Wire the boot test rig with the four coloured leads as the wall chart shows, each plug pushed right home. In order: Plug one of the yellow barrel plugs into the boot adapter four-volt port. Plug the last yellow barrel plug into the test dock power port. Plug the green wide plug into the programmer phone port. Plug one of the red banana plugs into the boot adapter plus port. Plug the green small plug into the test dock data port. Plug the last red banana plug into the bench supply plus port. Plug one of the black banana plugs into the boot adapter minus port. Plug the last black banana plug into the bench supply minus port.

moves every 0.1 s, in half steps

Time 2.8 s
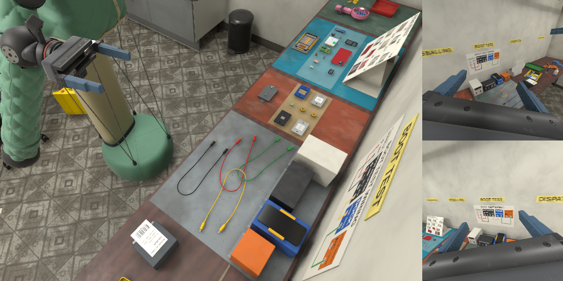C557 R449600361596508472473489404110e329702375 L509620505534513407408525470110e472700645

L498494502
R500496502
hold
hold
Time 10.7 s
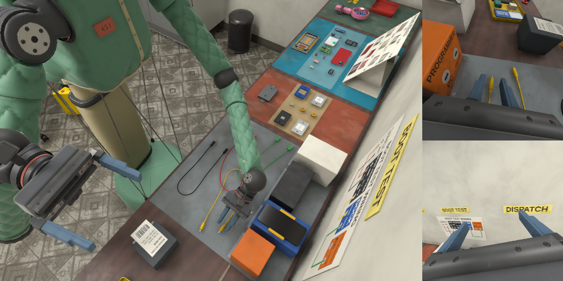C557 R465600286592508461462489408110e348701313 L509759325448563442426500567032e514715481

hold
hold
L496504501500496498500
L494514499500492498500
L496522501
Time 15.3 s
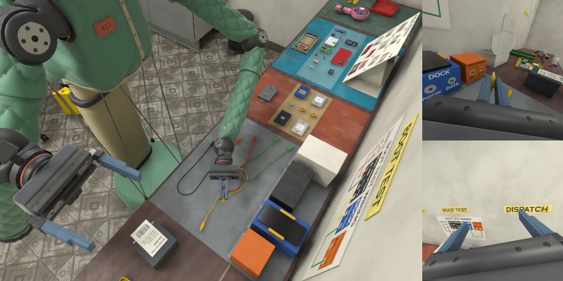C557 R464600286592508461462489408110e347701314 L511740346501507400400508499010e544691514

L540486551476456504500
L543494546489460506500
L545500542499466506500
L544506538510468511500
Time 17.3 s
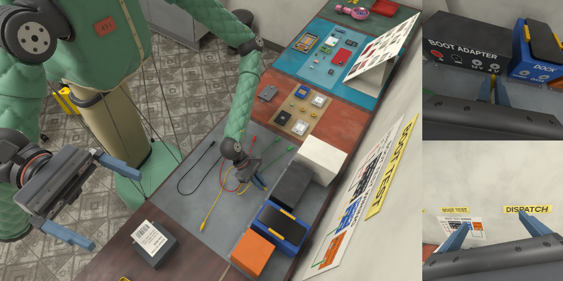C557 R464600286592508461462489408110e348701314 L551755362562563454440500420010e541694509

L509496493
L511496492
L509498495
L508496497
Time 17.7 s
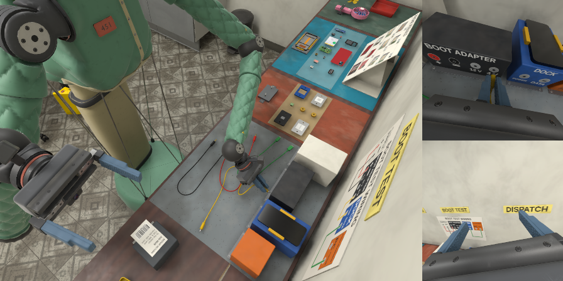C557 R465600286592508461462489408110e348701314 L553755360562563454440500420010e542693507

L508496497
L510496497
L509496495
L513496492
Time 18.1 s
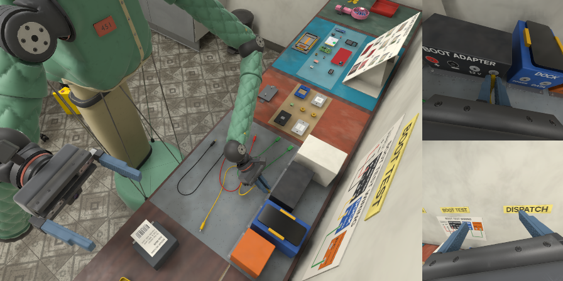C557 R464600286592508461462489408110e348701314 L555755359562563454440500420010e542693506

L515496492
L515496492
L515496492
L509496495498498498500
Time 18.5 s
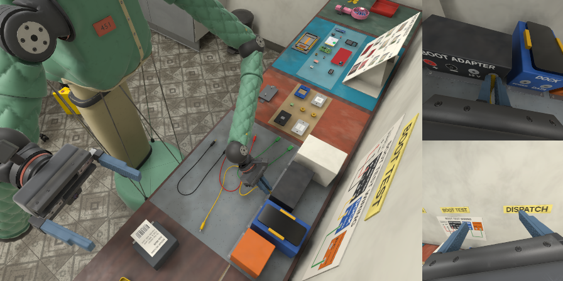C557 R464600286592508461462489408110e348701314 L556755358562564454440500420010e542692505

hold
L504496499
L500496502
L498496502
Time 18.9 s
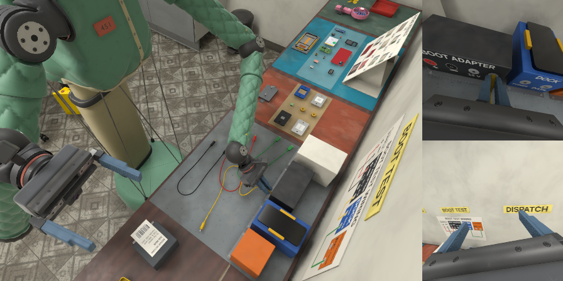C557 R465600286592508461462489408110e348701314 L556755358562563454441500419010e542693505

L497496505
hold
hold
L497496505500500500522
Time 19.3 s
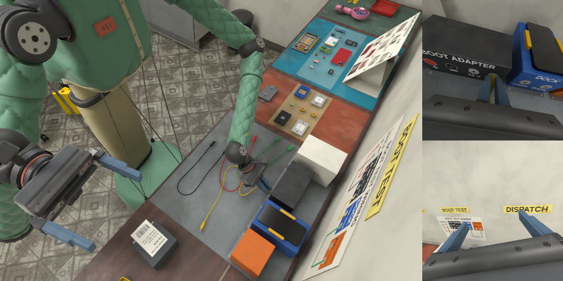C557 R465600286592508461462489408110e348701314 L556755358562563454441500419010e542693506

hold
hold
L498496502
hold
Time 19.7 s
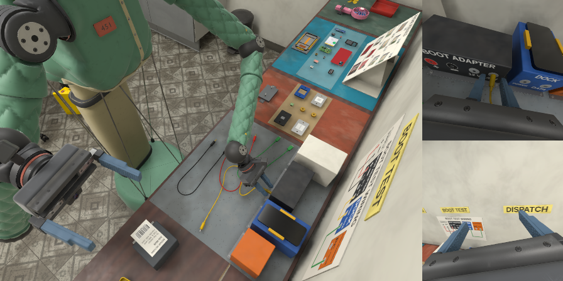C557 R464600286592508461462489408110e348701314 L556755359562563454441500419032e542693506

hold
hold
hold
hold
L493486505
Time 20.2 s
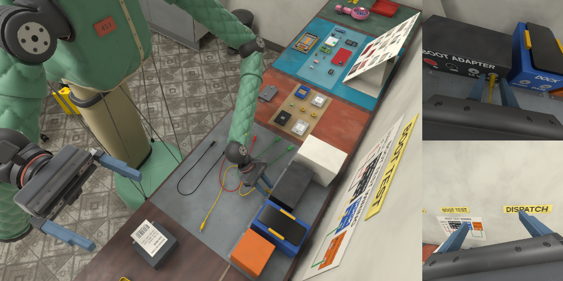C557 R465600286592508461462489408110e348701314 L556755358562563454441500419032e542693506

L483474507500502500500
L460460500500510500500
L436452490500522500500
L417456474500538500500
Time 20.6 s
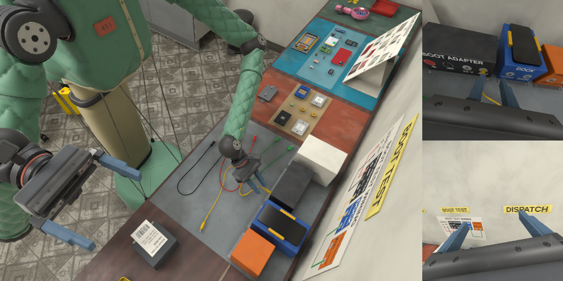C557 R464600286592508461462489408110e347701314 L546747357557563447432500427032e544691507

L409466463500552500500
L407478458502558502500
L411488459502560502500
L409492457502562502500
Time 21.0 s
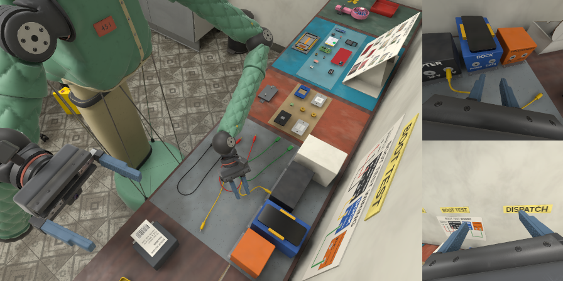C557 R465600286592508461462489408110e348701314 L526743348530564430408501461032e549683504

L411496459502560502500
L408500455502562502500
L409506457502562502500
L411510459500560502500
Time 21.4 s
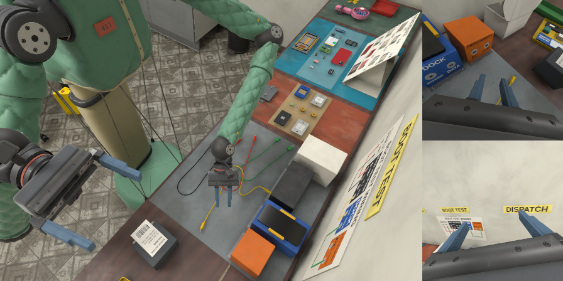C557 R465600286592508461462489408110e348701314 L507745338497566425400501505032e555670492

L413514461498560502500
L424520465498554502500
L439524473498544502500
L459524484498530500500
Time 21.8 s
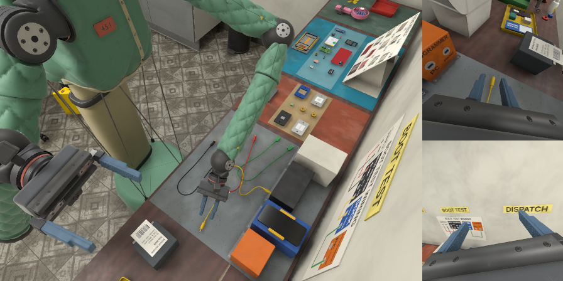C557 R465600286592508461462489408110e348701314 L492750330470564429408500539032e558652469

L479522495500518500500
L492512501
hold
hold
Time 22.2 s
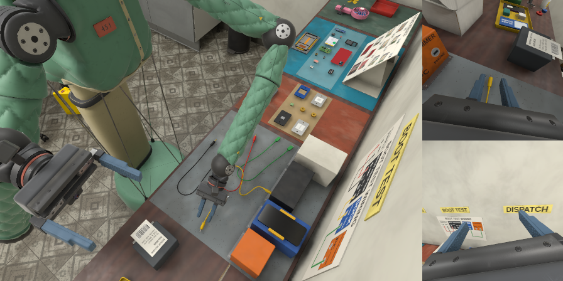C557 R465600286592508461462489408110e348701313 L490752330467564431410500544032e557647462

hold
hold
hold
L498498502
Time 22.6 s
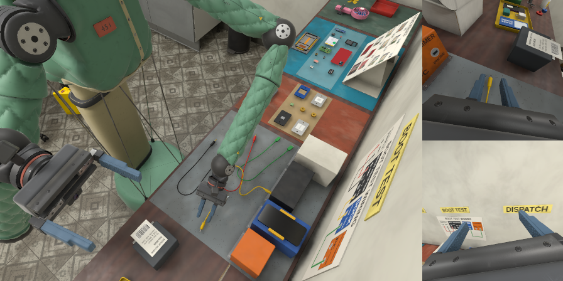C557 R464600286592508461462489408110e348701314 L490753330467564431410500544032e557647462

hold
hold
L496510499
L493524493
L490538489
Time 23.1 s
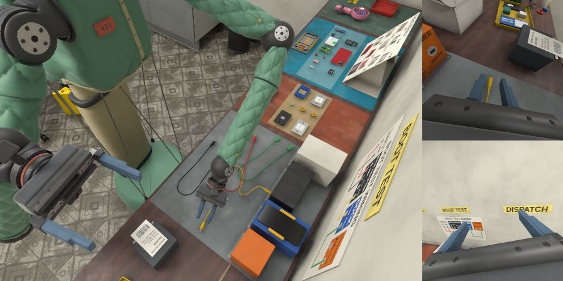C557 R464600286592508461462489408110e348701314 L490755329467564431410500544032e555649461

L492544489498498500500
L495540493
L496532501
L498514502
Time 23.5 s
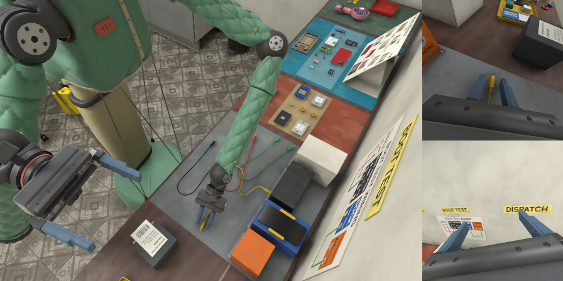C557 R465600286592508461462489408110e348701313 L489764326467564430410500543032e552657459

L499504504
hold
hold
L500498502500500500468
hold
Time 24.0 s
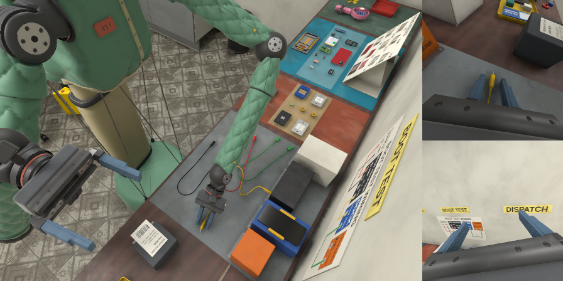C557 R464600286592508461462489408110e348701314 L489765327467564430410500543032e551658459

hold
hold
hold
hold
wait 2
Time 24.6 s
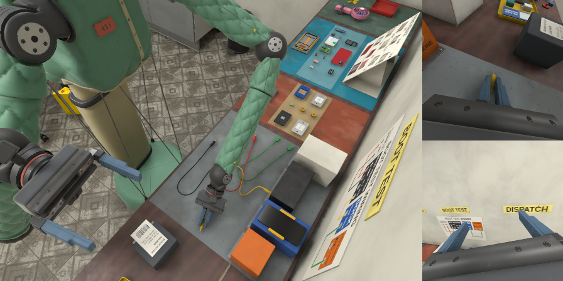C557 R464600286592508461462489408110e348701314 L489765326467564430410500543010e551658459

L499482504
L503464506
L521444515498490500500e517494534
L534434523496480503500
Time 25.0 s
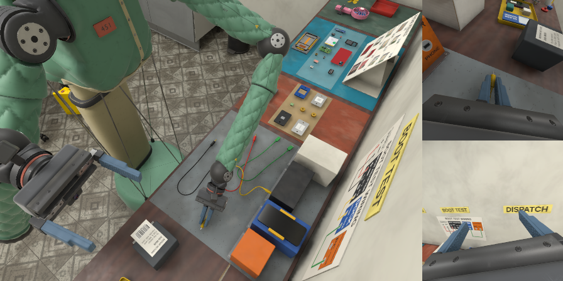C557 R465600286592508461462489408110e348701314 L491759327469564429409500540010e554656463

L547440529492466503500
L553456528490458502500e483608614
L561472531490448502500e467612604
L567476530492440501500e453612592
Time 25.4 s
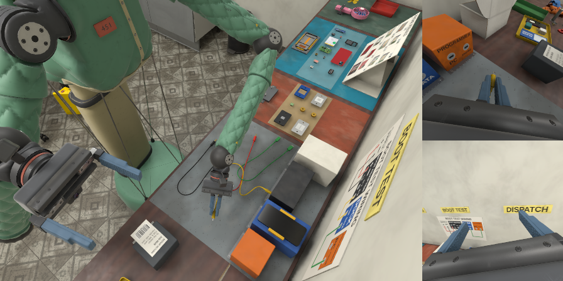C557 R464600286592508461462489408110e348701313 L502749333490560420401500512010e553674487

L570486532492436499500e439614578
L572492536494434499500e432606559
L576498537498432498500e433592537
L574502537502432500500
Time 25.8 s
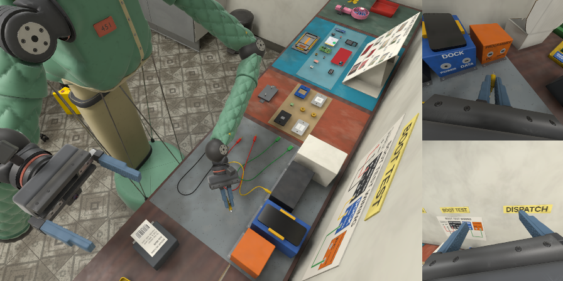C557 R464600286592508461462489408110e348701313 L517747340527558423406499467010e541694502

L574512535504432501500
L572516532507436503500
L564522523507446505500
L557524514507456505500
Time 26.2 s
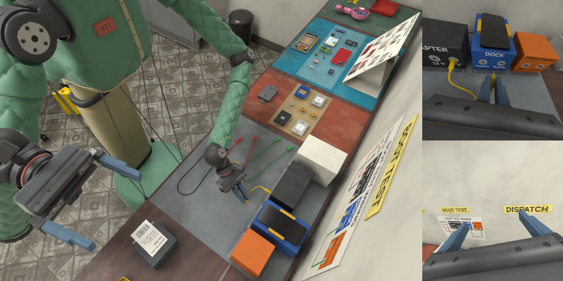C557 R465600286592508461462489408110e348701313 L533751347556562444430499429010e531704500

L539524506505472503500
L526518498503484504500
L512510498
hold
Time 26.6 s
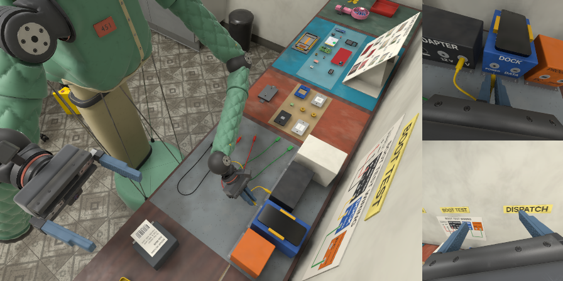C557 R465600286592508461462489408110e348701313 L539755347561564454440500420010e529706496

hold
hold
L504496497500500498500
L511496494
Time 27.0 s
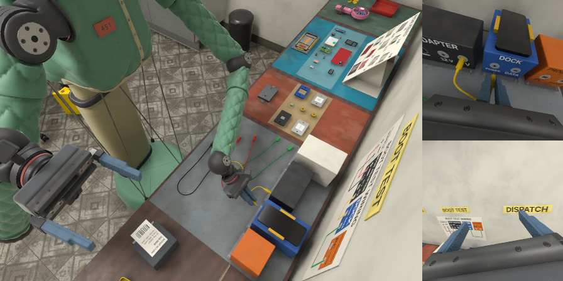C557 R464600286592508461462489408110e348701313 L540755346562564454440500420010e529706495

L511496492
L509496495
L507496495
L507496495
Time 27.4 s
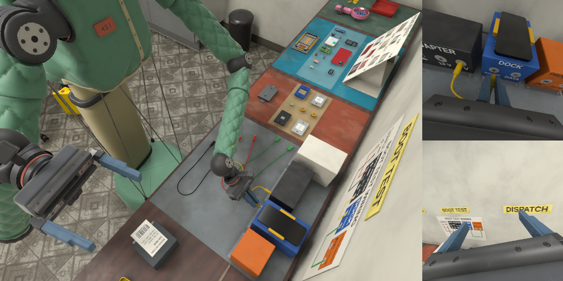C557 R465600286592508461462489408110e348701313 L542755345562564454440500420010e529706494

L507496495
L510496497
L511496492
L513496492
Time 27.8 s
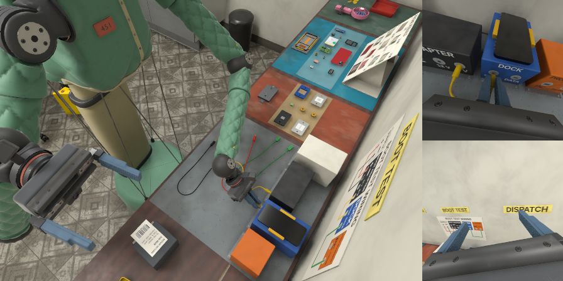C557 R464600286592508461462489408110e348701313 L544755344562564455441500420010e529705493

L515496492
L515496490
hold
hold
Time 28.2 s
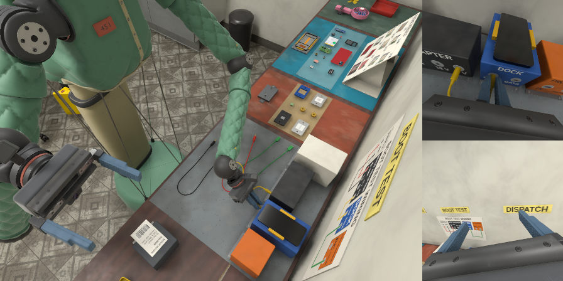C557 R464600286592508461462489408110e348701313 L545755343561565455441500420010e530705492

L504496499
L500496502
L498496502
L497496505
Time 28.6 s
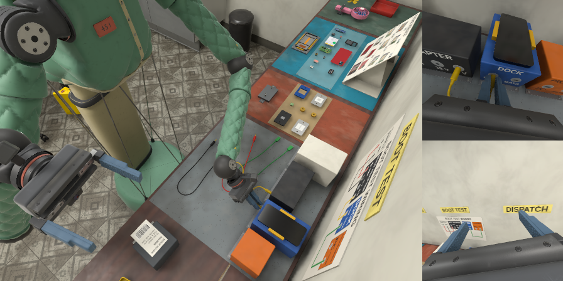C557 R465600286592508461462489408110e348701313 L545755343562564455441500420010e530705492

hold
hold
L496496503500500500522
hold
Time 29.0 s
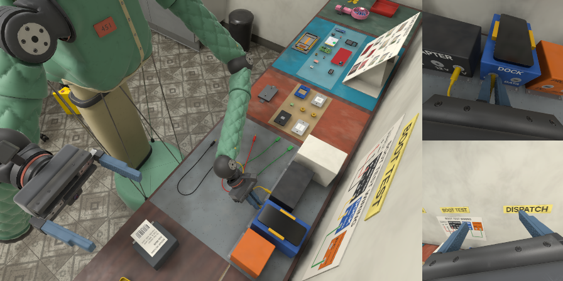C557 R465600286592508461462489408110e348701313 L545755343562564454440500420010e530705492

hold
hold
L499496504
hold
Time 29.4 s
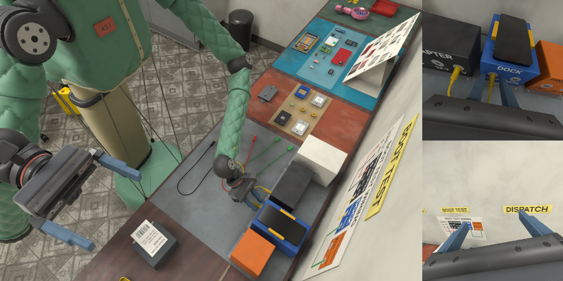C557 R464600286592508461462489408110e348701313 L544755343562564454440500420032e529705492

hold
hold
L493486509
L489472518500500498500
L488454540497500494500
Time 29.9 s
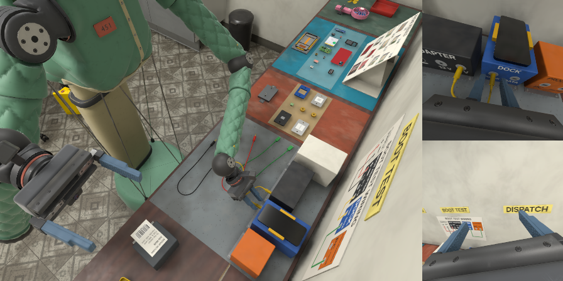C557 R465600286592508461462489408110e348701313 L543753345562564454440501420032e530705494

L494442564490498489500
L516440589481492479500
L536446602469484468500
L553460607462474465500
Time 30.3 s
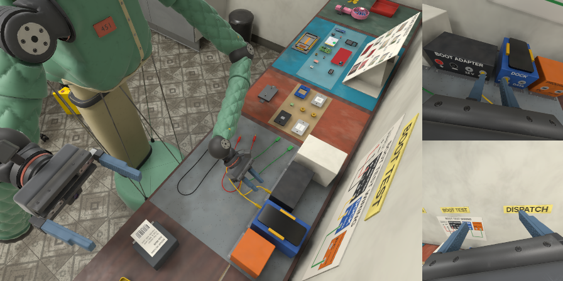C557 R464600286592508461462489408110e348701313 L546741361573548451445498417032e532705511

L563474608461464468500
L566486601466454477500
L570496603471446484500
L570504601479442495500e465526509
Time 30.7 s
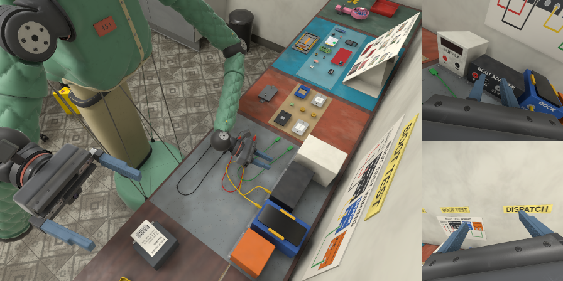C557 R464600286592508461462489408110e348701313 L559738383592523468472484405032e524710525

L570512601486440504500e471524496
L566518591494440513500e475522484
L564526585501442522500
L558528576507446533500
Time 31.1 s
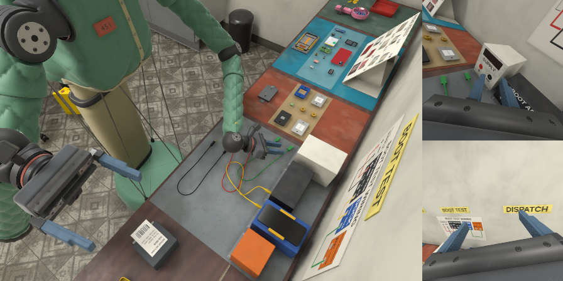C557 R465600286592508461462489408110e348701313 L574742402595531508515478403032e519715524

R499496504 L550532565510454539500
L544532552512460541500
L538532539510466539500
L527528520507478529500
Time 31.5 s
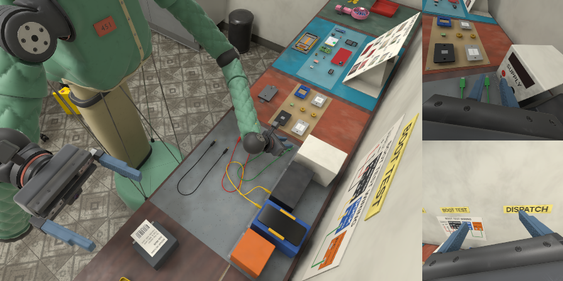C557 R465600286592508461462489408110e348701314 L584749413576554537546495412032e517717517

L520522509503488518500
hold
L503502504500498502500
L498498502
